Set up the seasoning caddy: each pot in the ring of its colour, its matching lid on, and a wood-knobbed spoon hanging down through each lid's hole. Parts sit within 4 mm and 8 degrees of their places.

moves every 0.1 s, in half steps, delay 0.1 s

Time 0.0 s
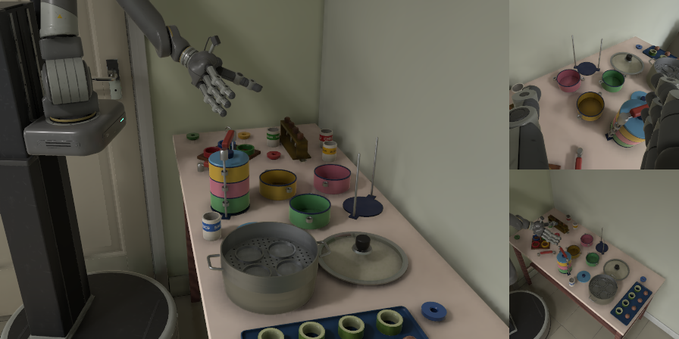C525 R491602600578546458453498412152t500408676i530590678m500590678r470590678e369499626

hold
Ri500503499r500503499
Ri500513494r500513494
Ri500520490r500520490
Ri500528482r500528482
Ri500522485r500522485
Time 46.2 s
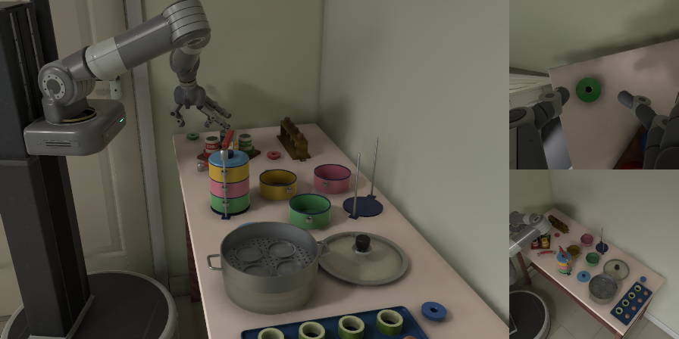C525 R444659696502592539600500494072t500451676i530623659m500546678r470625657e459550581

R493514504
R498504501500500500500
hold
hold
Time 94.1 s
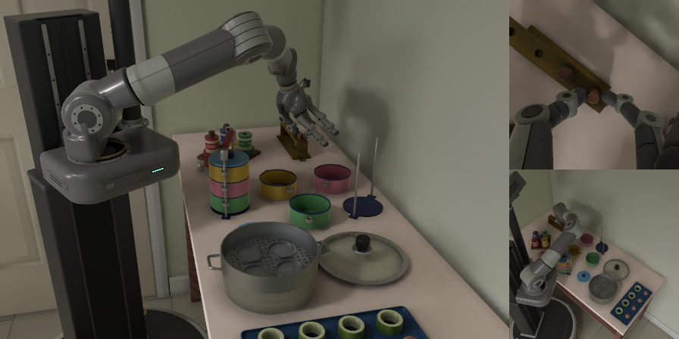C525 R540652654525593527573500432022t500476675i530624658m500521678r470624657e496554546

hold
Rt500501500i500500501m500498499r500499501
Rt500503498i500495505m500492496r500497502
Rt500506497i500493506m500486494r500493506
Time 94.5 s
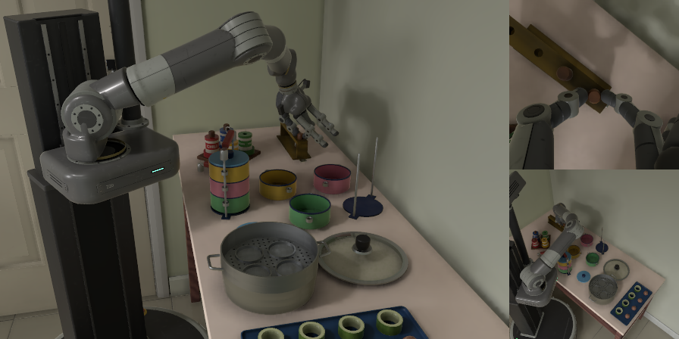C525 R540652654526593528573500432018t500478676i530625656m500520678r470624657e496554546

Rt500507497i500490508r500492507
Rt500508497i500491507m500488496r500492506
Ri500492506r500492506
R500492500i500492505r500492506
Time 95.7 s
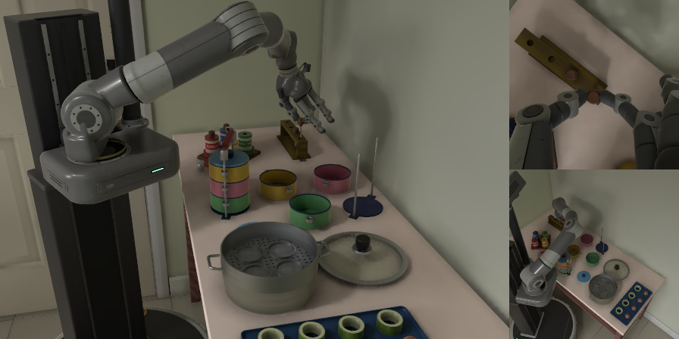C525 R539637654526593528573500432016t500478675i530601674m500518677r470608670e494547543

R431478482498486501500
R411488478498482501500
R403490477500480500500
R403490477500478500500e485474460
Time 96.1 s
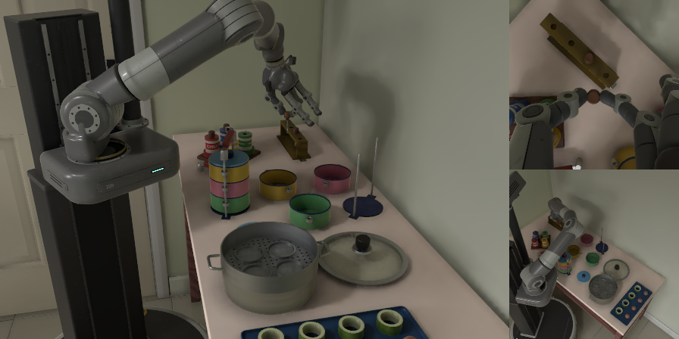C525 R523632650522593530581500441016t500478675i530600674m500518677r470608670e489537535

R403490477498478501500
R403492477500478503500
R400494477500478503500
R403496477498480501500
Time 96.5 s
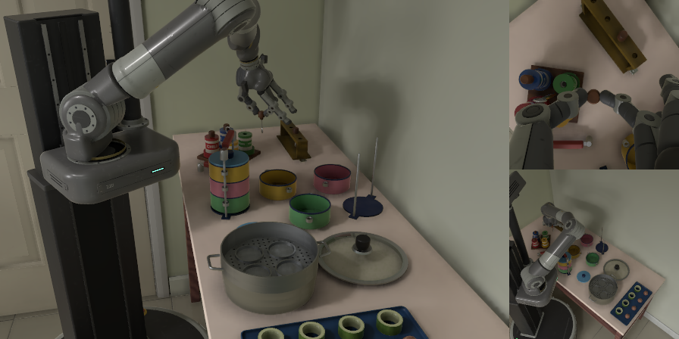C525 R504630645518593533589499453016t500478675i530600674m500518677r470609670e486533529

R410498479498482501500
R429504484500486503500
R455514490500492503500
R479514497
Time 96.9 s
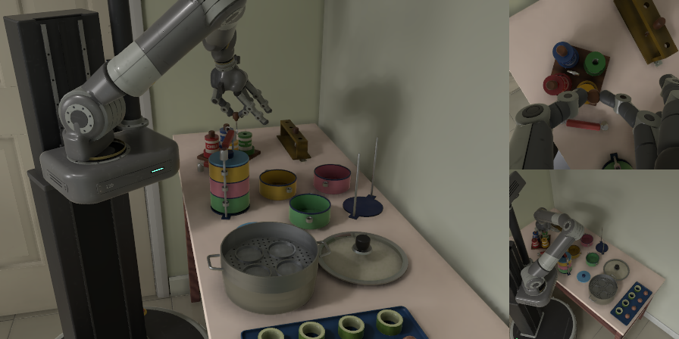C525 R483630640513593535594500466016t500478675i530600674m500518677r470608670e482528525

R492508499500498500500
hold
hold
hold
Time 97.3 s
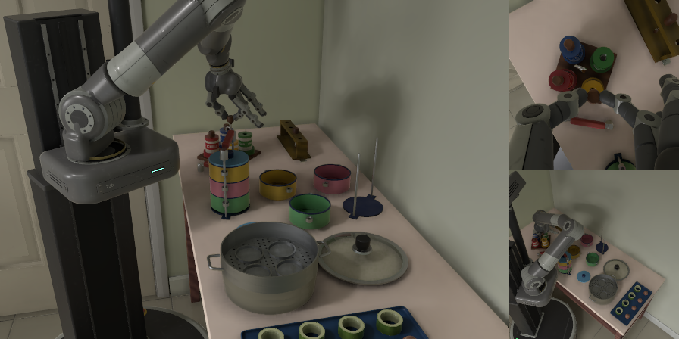C525 R482631640513593535594499467016t500478675i530600674m500518677r470609670e482528526

R498510501e510510502
R496522501
R497534500
R498542501
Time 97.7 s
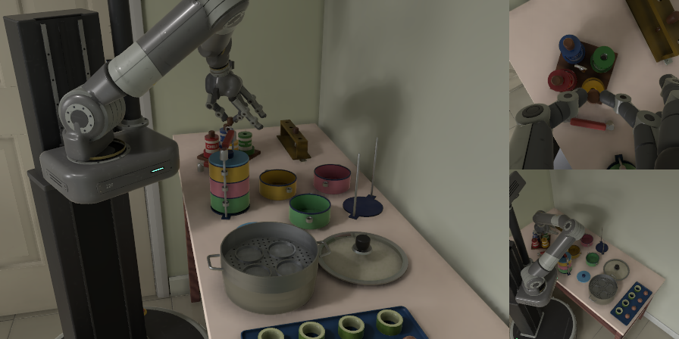C525 R481635640513593535594500467016t500478675i530600674m500518677r470609670e484530527

R500546500
R500544500
R499538498
R499532498
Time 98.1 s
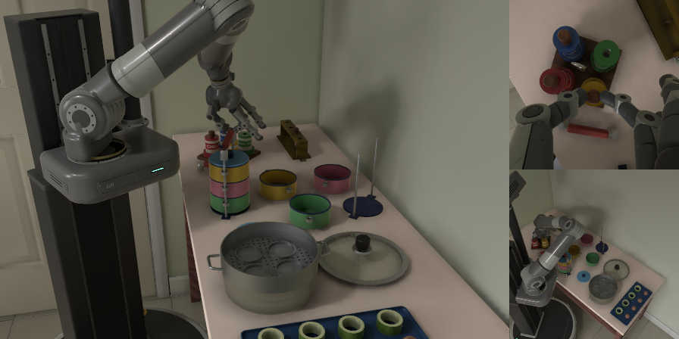C525 R481644641512593535594500467016t500478675i530600674m500518677r470609670e486533530

R500522500
R500512500
hold
hold
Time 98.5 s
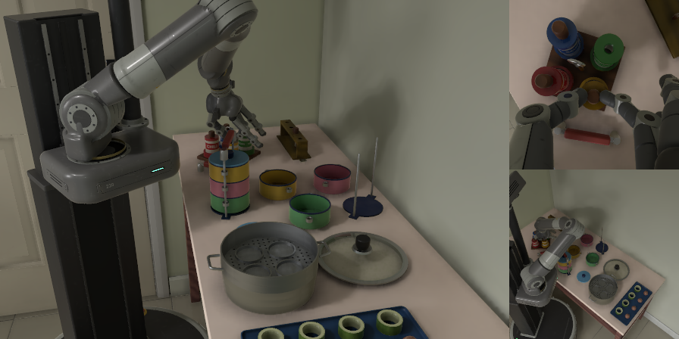C525 R481649641513593535594500467016t500478675i530600674m500518677r470609670e488535532

R500502500
hold
R500500500t500506498i500499500m500491497r500499500
Rt500502500m500497499r500499500
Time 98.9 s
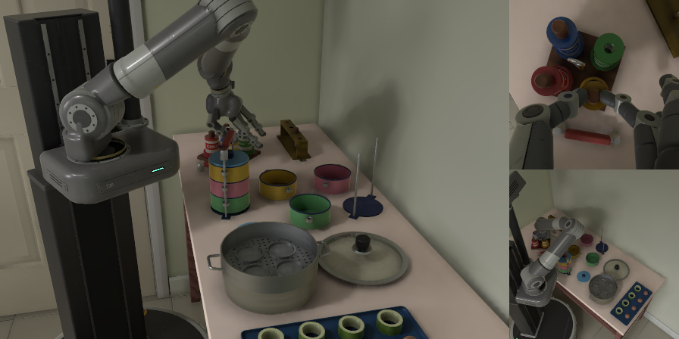C525 R481649640513593535594500467016t500479675i530600674m500518677r470609670e488535532

R500498500t500499500i500501500m500501500r500501500
Rt500497500i500501500m500502500r500500501
Rt500496500m500503500r500498502
R500498500t500495500m500504500r500500501
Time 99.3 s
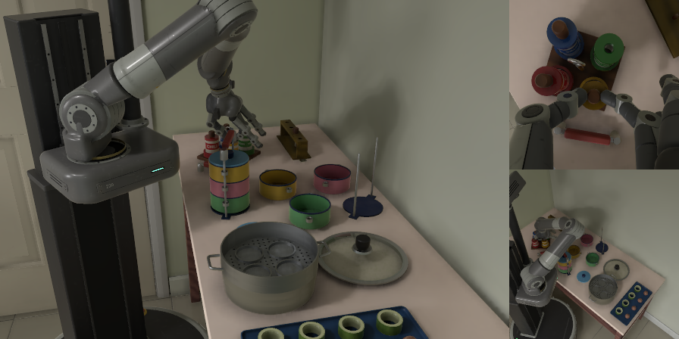C525 R481649640513593535594500467019t500477675i530601674m500520677r470608670e487535532

R500496500t500487500i500511493m500513500r500508494
R500484500t500488501i500517488m500513501r500508494
R503470500i500517488r500513490
R514460501500502500500i500513490r500512491e493492482
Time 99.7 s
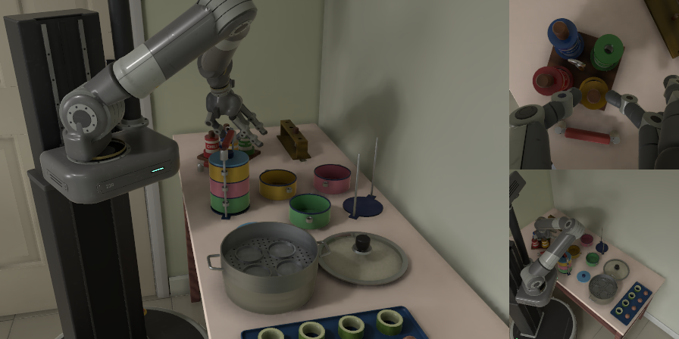C525 R481647641513593535594500467039t500468675i530608670m500530678r470610669e487534531

R532456507500506500500i500509493m500503500r500509493
R561466517500512500500i500506495r500505496
R583480527500518500500t500499500i500504497m500501500r500505496
R592494538501520502500i500502498
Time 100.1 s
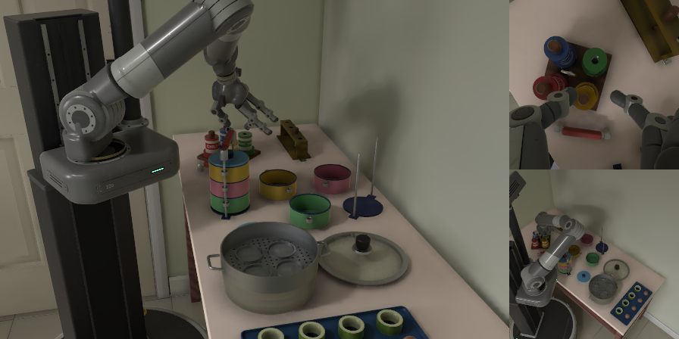C525 R491638643515593535592500461049t500463676i530623659m500535678r470621660e486534530

R592502548502520499500i500501499
R589508551502522499500r500503497e520534549
R588510552502522499500e520538551
R591510549500520497500e515536555
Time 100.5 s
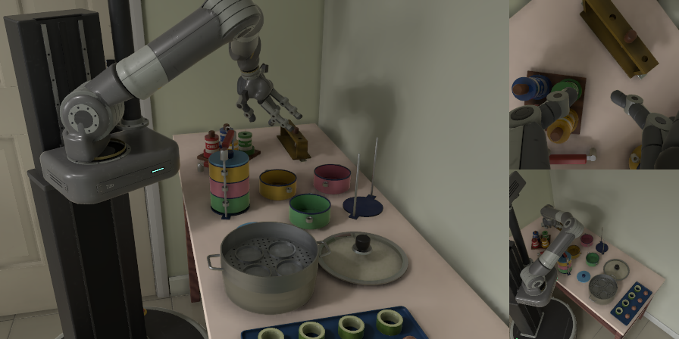C525 R509639652519593533586501448049t500463676i530624657m500535678r470622659e490539538

R589510551502520496500r500504497e512536558
R584512550503520497500e511540556
R576514544502518499500r500502498e508540553
R553518529500512497500e505532540
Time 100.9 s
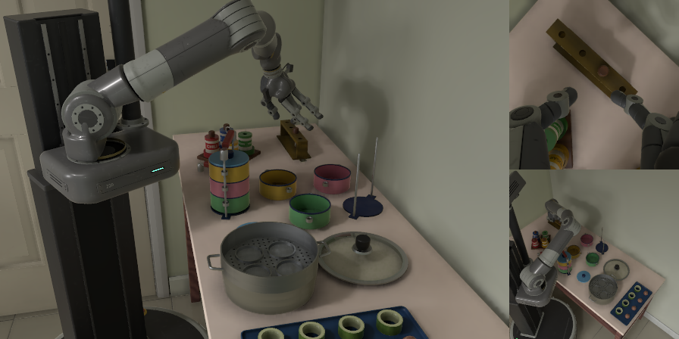C525 R529641663524592530577501436049t500463676i530624657m500535678r470624657e493548550

R530518517
R512510505502502496500
hold
hold
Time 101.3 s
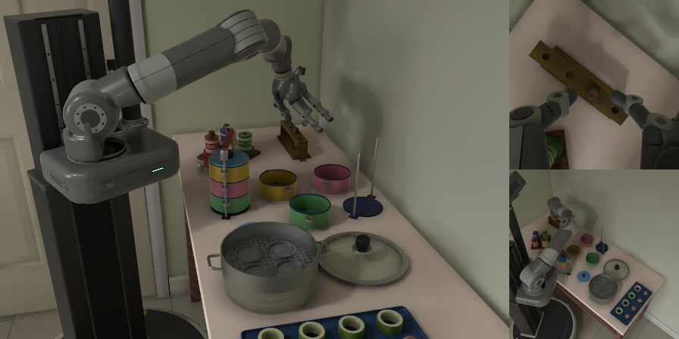C525 R537645667526592528573500432049t500463676i530624657m500535678r470625657e494554556

hold
R500510500t500504500m500496500
R500520500t500512500m500488500
R498528501t500512500m500488500
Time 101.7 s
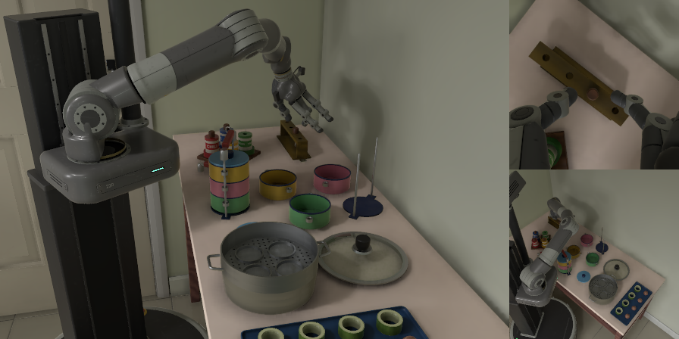C525 R537646667527592528573500432046t500464676i530624657m500534678r470625657e494554556

R497532500t500512500m500488500
R499526498t500505500m500496500
R500514500t500504499i500498501m500494498r500498502
Rt500503500i500501500m500497500r500500499
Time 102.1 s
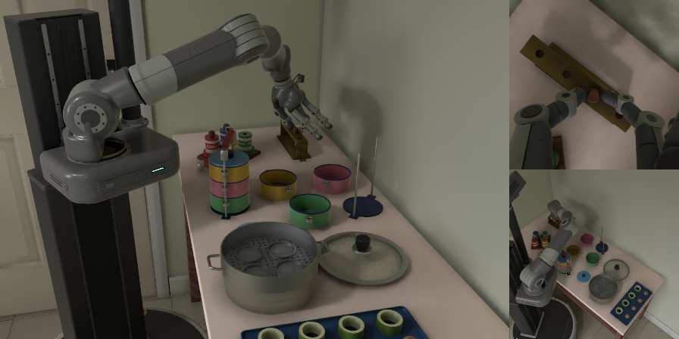C525 R537652668527592528573500432023t500476676i530624657m500522678r470625657e495557557

R499500498t500505500m500496500r500500499
Rm500497501r500501499
Rt500502499i500499501m500496498r500500501
R500500500t500505498i500494505m500490496r500497503
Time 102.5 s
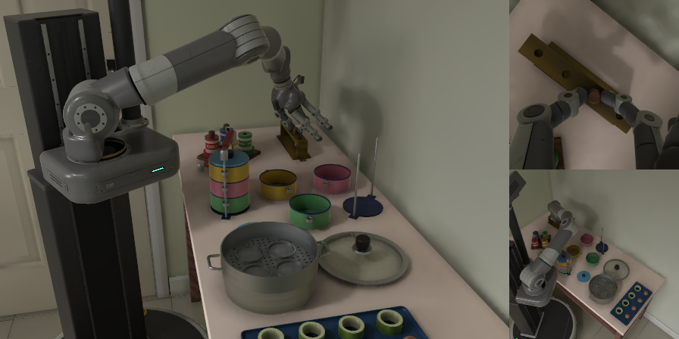C525 R537652667527592529573500432018t500478676i530625657m500520679r470625656e495557557

Rt500508496i500493506m500486494r500493506
R500498500i500492506r500493506
R500488500t500510497i500492506m500486495r500492506
R500474500t500509497i500492506r500492506
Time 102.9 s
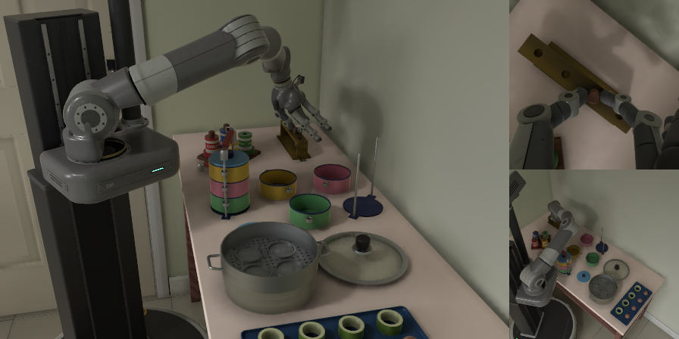C525 R537652668527592529573500432016t500479675i530617663m500518677r470619662e495556557

R499460498i500492505r500492506
R499454498i500492505r500492505
R500452500i500492505r500492505
R498450501i500492505r500492505
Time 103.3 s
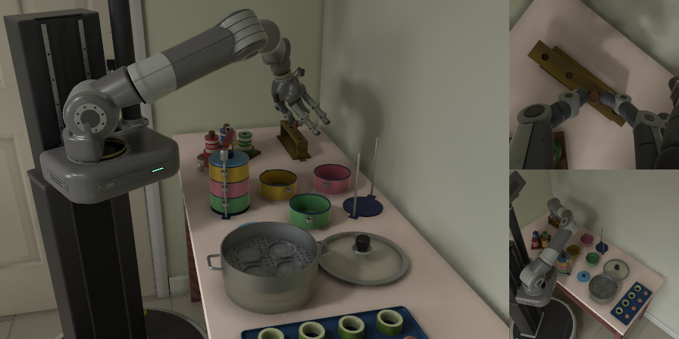C525 R537645667527592529573500432016t500479675i530609669m500518677r470610668e494553556

R490450498i500492505r500492505
R479454494500498500500i500491504r500492504
R451466489500494500500r500496502
R426478484498492501500i500495502r500497501
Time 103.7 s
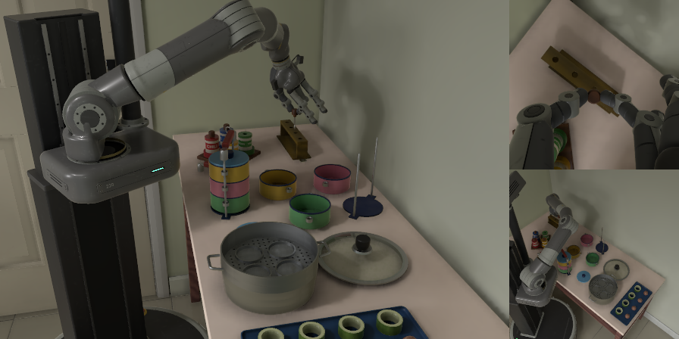C525 R533633667527592529574500433016t500479675i530598675m500518677r470599675e491545553

R411484478498492501500r500497501
R407486476500492500500
R405488477500490500500e480462473
R405492477498490501500
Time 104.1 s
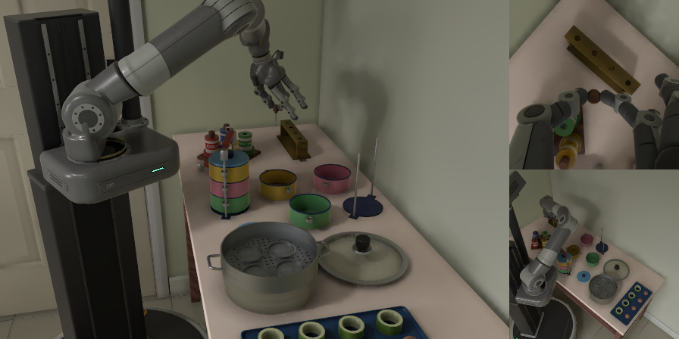C525 R516630663525592531577500437016t500479675i530595676m500518677r470596676e487537548

R410498479500492503500
R419502481498494501500
R444510487498496501500
R471516493
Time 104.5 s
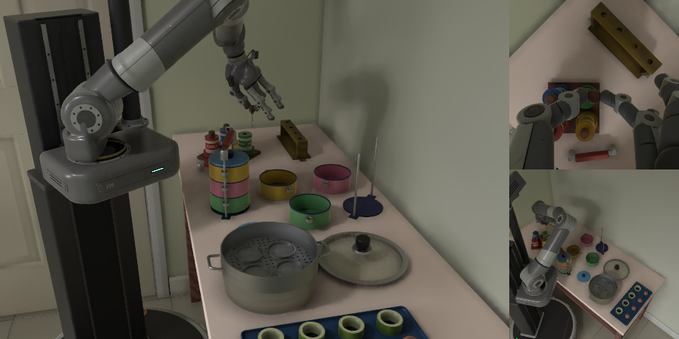C525 R497629658524592532581499441016t500479675i530594676m500518677r470595676e481529544

R489512496500498503500
hold
hold
hold
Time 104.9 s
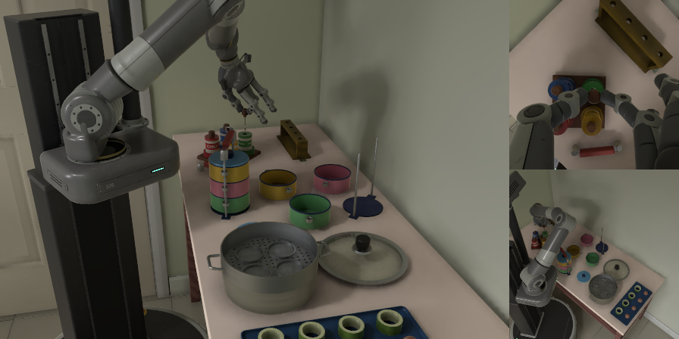C525 R493631657522592532582500443016t500479675i530594676m500518677r470595676e481528544

R500512503
R498524501
R498534501
R500540500
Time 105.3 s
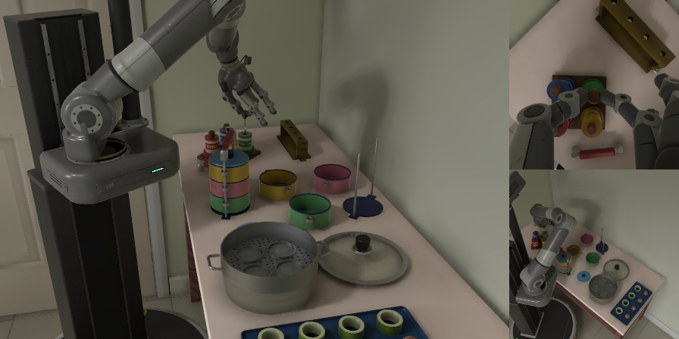C525 R493635657522592532582500443016t500479675i530594676m500518677r470595676e482530546

R500544500
R500544500
R499540498e512520511
R499534498e512518508
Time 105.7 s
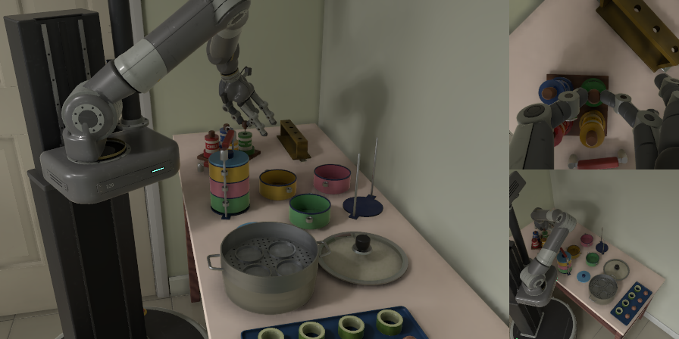C525 R493644657522592532582500443016t500479675i530594676m500518677r470595676e484533548

R499522498e506512508
R498512501e503506503
Re501502502
hold
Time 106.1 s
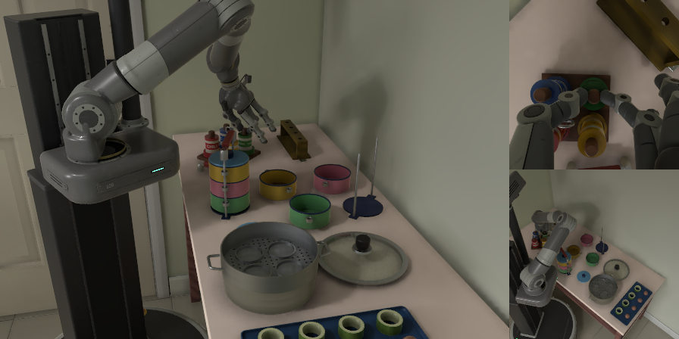C525 R493649657522592532582500443016t500479675i530594676m500518677r470595676e486536550

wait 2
Rt500504499m500493498
R499498498t500501500m500499500
Rt500498500m500501500
Rt500497500m500503500
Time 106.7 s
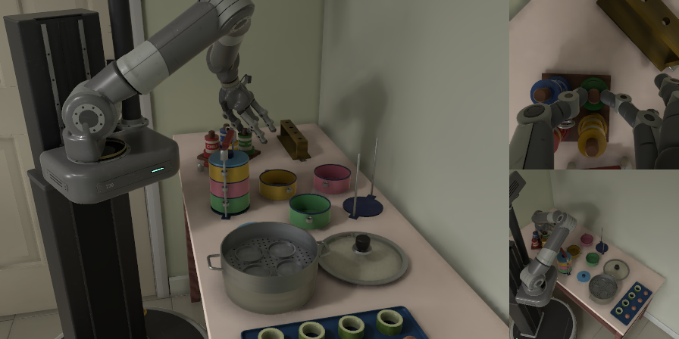C525 R492649657522592532582500443018t500479676i530594676m500520678r470595676e486536550

R500498500t500496500m500503500
R500494500t500492500i500509496m500508500r500508496
R500482500t500484500i500519490m500516500r500517491
R500466500t500483500i500520489m500517500r500517490
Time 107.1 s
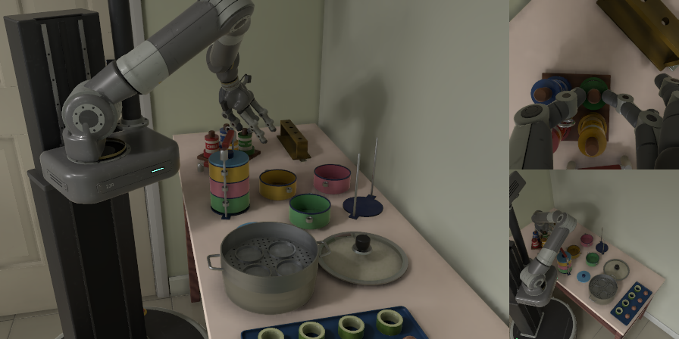C525 R492648657522592532582500443029t500473676i530599674m500525678r470599674e485535549

R497438497i500516489r500516489
R494414490i500512491r500514489
R487410482i500509492r500511491e472458461
R484422477i500507494m500501500r500507494e472464461
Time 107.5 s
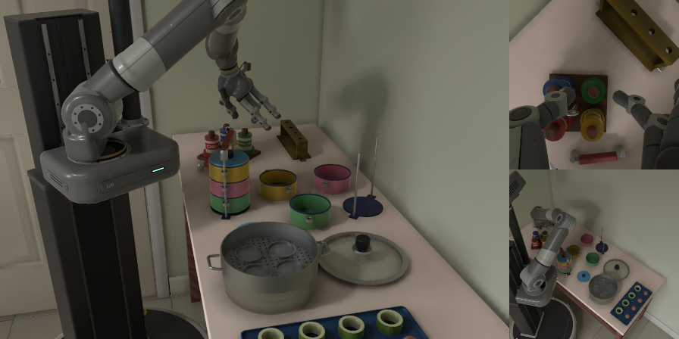C525 R492635656522592532582500443057t500459676i530617663m500539678r470617663e481529545

R486452480t500499500r500504497e478474471
R490482485e489486483
R495496491e498496494
Ri500505496
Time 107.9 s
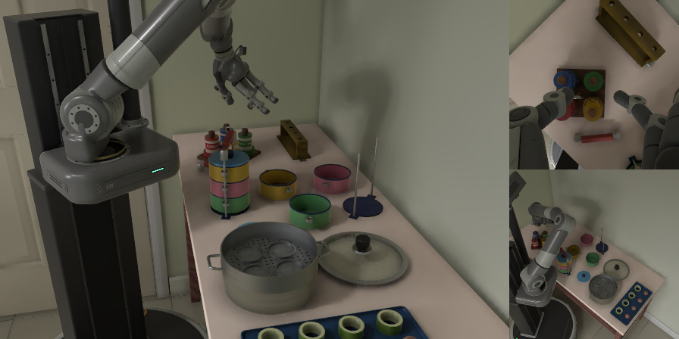C525 R489624652522592532582500443059t500458676i530621661m500540678r470625656e477523538

hold
hold
Ri500501499
hold
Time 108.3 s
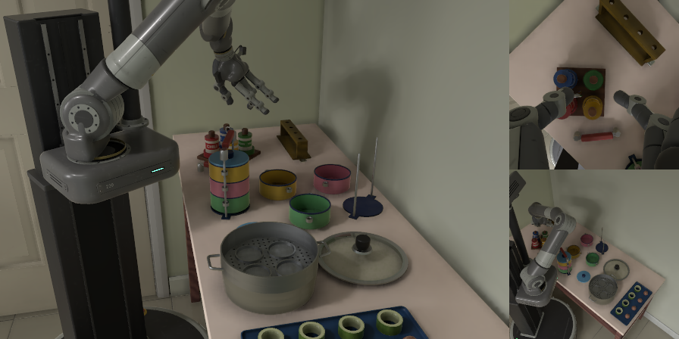C525 R489624652522592532582500443059t500458676i530625657m500540678r470625657e477523538

hold
hold
hold
hold
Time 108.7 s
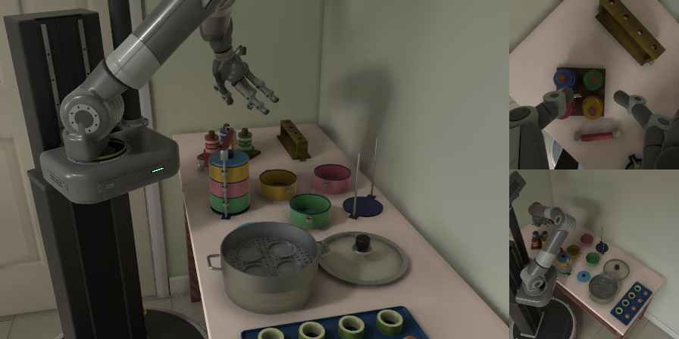C525 R489624652522592532582500443059t500458676i530625657m500540678r470625657e477523538

hold
hold
hold
hold
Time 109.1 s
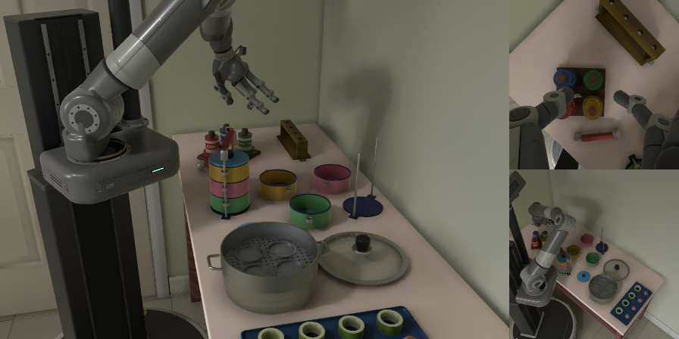C525 R489624652522592532582500443059t500458676i530625657m500540678r470625657e477523538

done
